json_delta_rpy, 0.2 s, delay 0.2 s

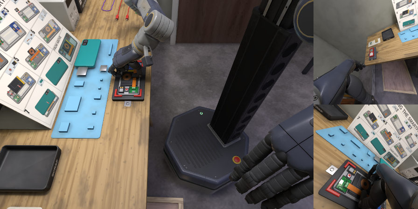R 398 -135 867, -2 -5 -100, 88 -48 1, 23, tips 16 20 106, 17 72 108, 7 44 66, -10 41 59, -22 41 53. L 334 359 1116, 0 0 -100, -100 0 0, 96, tips 15 12 123, 21 -106 124, 4 -106 125, -13 -107 122, -28 -104 102. Base. Camera 536 389 1420, -26 -53 -81, -89 45 -1

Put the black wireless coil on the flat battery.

{"right": {"position": {"x": -3.1, "y": 0.9, "z": 6.8}, "rotation": {"roll": 0.8, "pitch": 0.7, "yaw": 0.0}, "grip": 0.24, "thumb": {"thumb_x": 0.1, "thumb_y": 1.4, "thumb_z": -0.1}, "index": {"index_x": 0.4, "index_y": 1.0, "index_z": 0.0}, "middle": {"middle_x": 0.0, "middle_y": 0.0, "middle_z": 2.1}, "ring": {"ring_x": 0.2, "ring_y": -0.3, "ring_z": 2.1}, "little": {"little_x": -0.6, "little_y": 0.0, "little_z": 1.7}}}
